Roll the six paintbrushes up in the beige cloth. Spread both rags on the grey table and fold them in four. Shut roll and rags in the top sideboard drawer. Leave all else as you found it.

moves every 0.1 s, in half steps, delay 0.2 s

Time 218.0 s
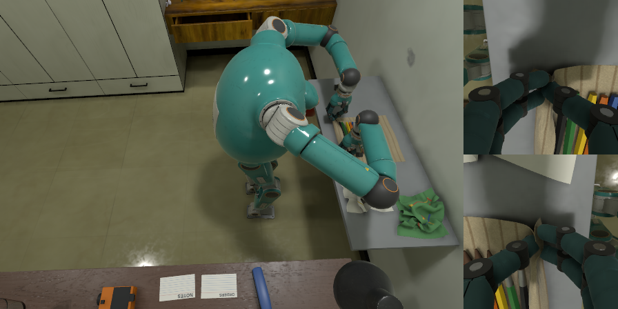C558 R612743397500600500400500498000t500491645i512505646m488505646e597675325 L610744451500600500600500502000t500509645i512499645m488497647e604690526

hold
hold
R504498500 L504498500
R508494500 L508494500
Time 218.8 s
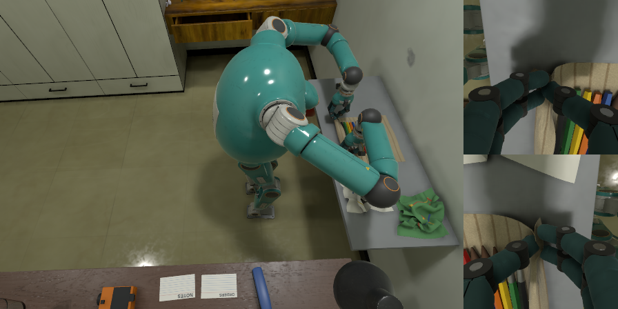C558 R614741397500600500400500498000t500491645i512505646m488505646e597674325 L612742451500600500600500502000t500509645i512499645m488497647e604688526

R512494500 L512492500
R512492500 L514494500
R512494500 L514494500
R514494500 L512494500
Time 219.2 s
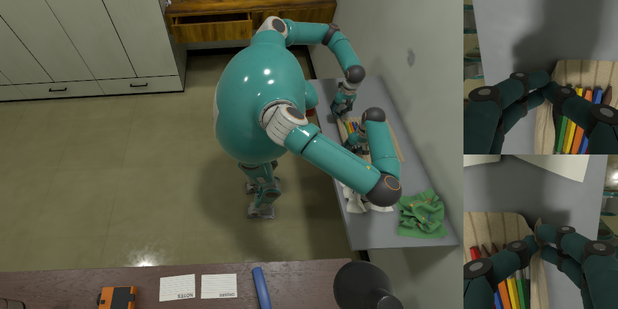C558 R617739397500600500400500498000t500491645i512505646m488505646e598673325 L614741451500600500600500502000t500509645i512499645m488497647e605687526

R516494500 L512494500
R516494500 L514494500
R516496500 L516496500
R516496500 L516496500
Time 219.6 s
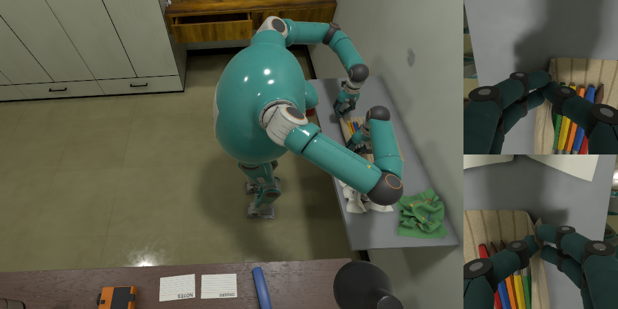C558 R620738398500600500400500498000t500491645i512505646m488505646e599673326 L617739451500600500600500502000t500509645i512499645m488497647e605686525

R516496500 L518496500
R516496500 L518496500
R518496500 L518498500
R518498500 L516498500
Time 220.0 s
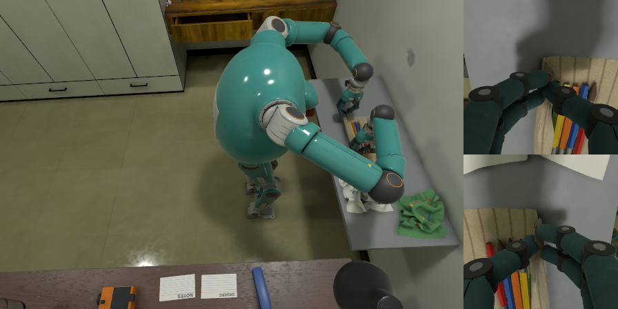C558 R623737398500600500400500498000t500491645i512505646m488505646e600672327 L621738451500600500600500502000t500509645i512499645m488497647e606685525

R518498500 L516498500
R518498500 L518498500
R518500500 L518498498
R518502500 L518500500
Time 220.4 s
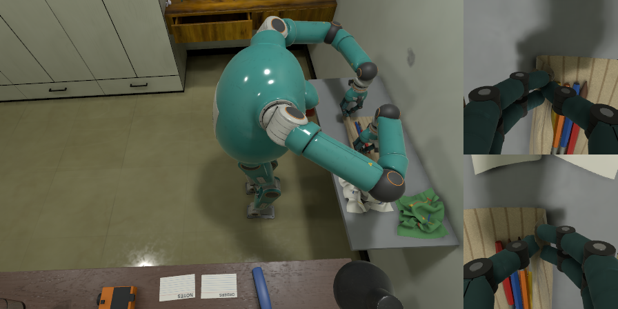C558 R627736398500600500400500498000t500491645i512505646m488505646e600672328 L625738452500600500600500502000t500509645i512499645m488497647e606684524

R518502500 L518502500
R518502500 L518504500
R518502500 L518504500
R516504500 L518504500
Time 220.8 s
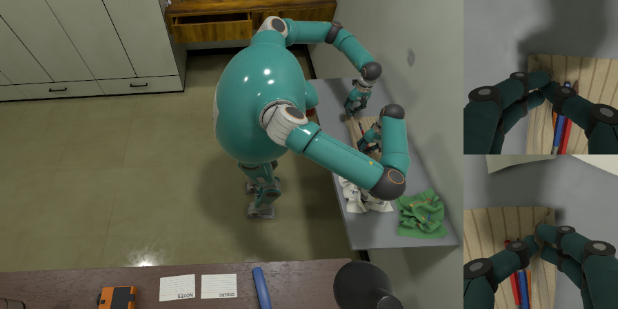C558 R631737398500600500400500498000t500491645i512505646m488505646e601672329 L629738452500600500600500502000t500509645i512499645m488497647e607683523

R516504500 L516502500
R518504500 L516502500
R518504500 L516504500
R516504500 L518506500
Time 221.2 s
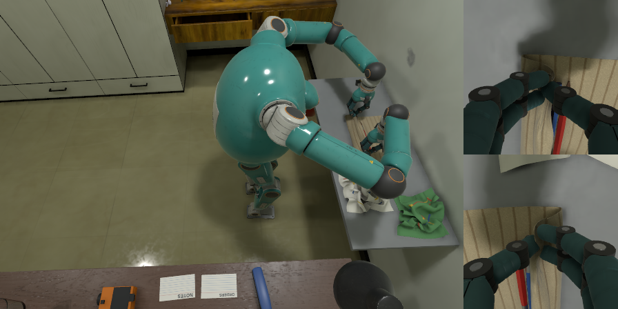C558 R635737398500600500400500498000t500491645i512505646m488505646e602672331 L633739452500600500600500502000t500509645i512499645m488497647e607683522

R516504500 L516504500
R516506500 L516504500
R516506500 L516506500
R514506500 L516506500
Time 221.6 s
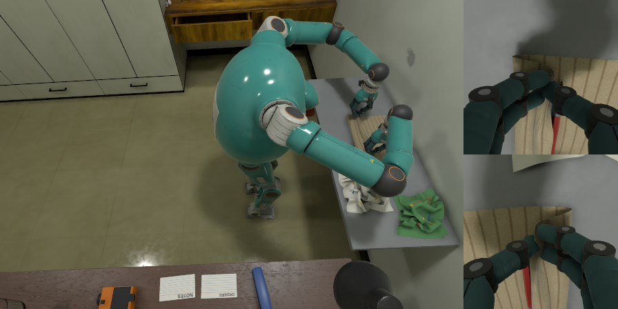C558 R639738398500600500400500498000t500491645i512505646m488505646e603673332 L636740452500600500600500502000t500509645i512499645m488497647e608683521

R514506500 L514506498
R514506500 L514506498
R514506500 L514506500
R512508500 L514506502498500500500
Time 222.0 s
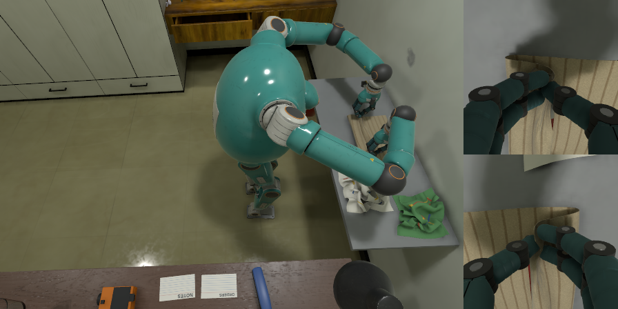C558 R642740398500600500400500498000t500491645i512505646m488505646e604674334 L639741452500600500600500502000t500509645i512500645m488497647e608683520

R512508500 L512506500
R512506500 L512506500
R512506500 L512506500
R510506500 L510506500
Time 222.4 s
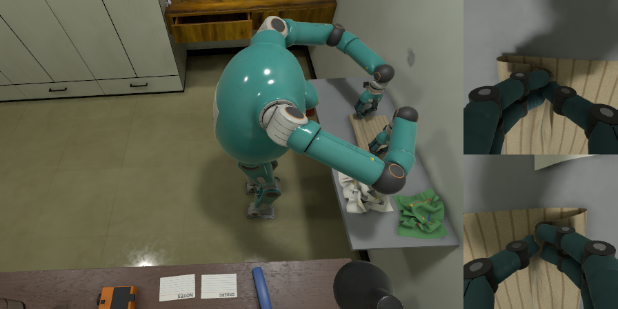C558 R645741398500600500400500498000t500491645i512505646m488505646e605674335 L642742452500600500600500502000t500509645i512500645m488497647e608684519

L506504500
hold
R500500500
hold
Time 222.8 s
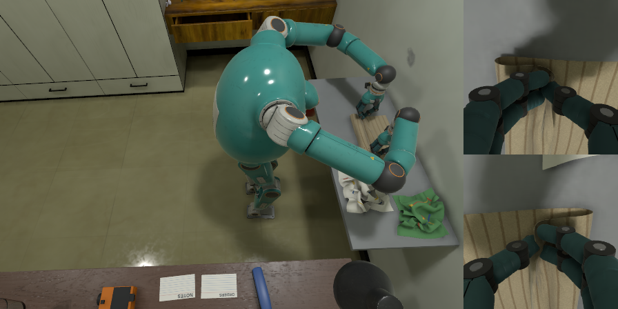C558 R646742398500600500400500498000t500491645i512505646m488505646e605675336 L644743452500600500600500502000t500509645i512500645m488497647e608684518

hold
R502504500 L502504500
R504506500 L504506500
R506508500 L506508500
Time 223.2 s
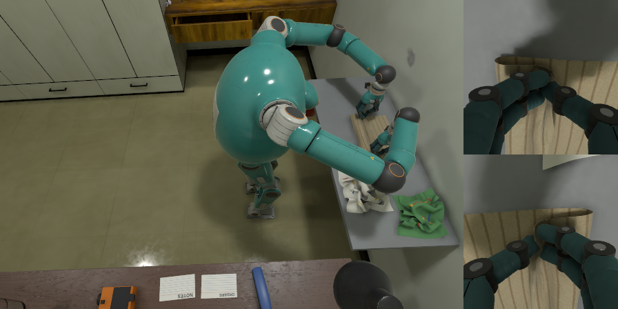C558 R646742398500600500400500498000t500491645i512505646m488505646e605675336 L644743452500600500600500502000t500509645i512500645m488497647e608684518

R508508500 L508508500
R508508500 L508508500
R508508500 L506508500
R506508500 L506508500
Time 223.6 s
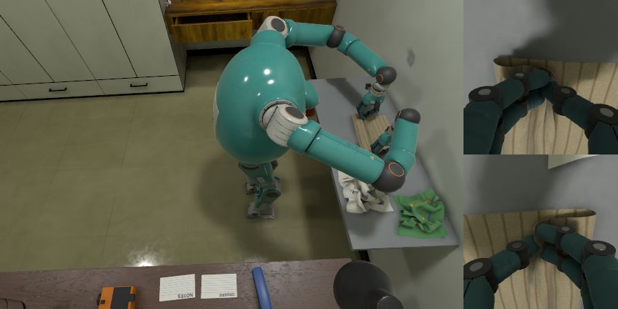C558 R648744398500600500400500498000t500491645i512505646m488505646e606676337 L646745452500600500600500502000t500509645i512500645m488497647e608685518

R504506500 L506506500502500500500
hold
R502502500
hold
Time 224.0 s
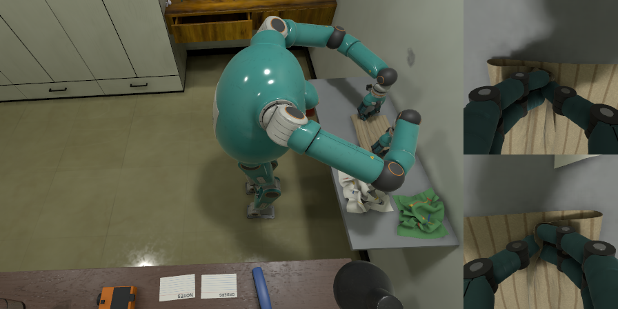C558 R649745398500600500400500498000t500491645i512505646m488505646e606677338 L647746452500600500600500502000t500509645i512500645m488497647e609685516

hold
R504500500i500484492 L504502500i500511494m500517491
R506498500t500514492i500491494m500491495 L508502500t500487493i500504497m500510494
R508498502t500501497i500503498m500504499 L508500500498500500500t500500498i500492500m500496498
